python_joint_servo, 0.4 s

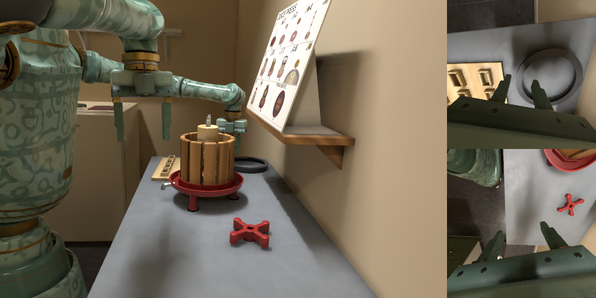R joints 124 53 -98 131 -117 116 -70, 394 -227 230, 4 -12 -99, 95 30 0, 76. L joints 88 35 -81 55 112 -102 -58, 639 330 58, 0 -1 -100, 95 -32 0, 43. Torso joints 244. Base. Camera 485 -851 362, 10 96 -24, 99 -10 4
right.servo_j([2.162, 0.933, -1.719, 2.283, -2.037, 2.031, -1.225])
right.gripper.move(0.076)
left.servo_j([1.533, 0.613, -1.407, 0.955, 1.951, -1.772, -1.015])
left.gripper.move(0.043)
torso.move(0.244)
base.move(0.000, 0.000, 0.000)

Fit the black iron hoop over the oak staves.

left.servo_j([1.528, 0.615, -1.409, 0.966, 1.938, -1.762, -1.014])
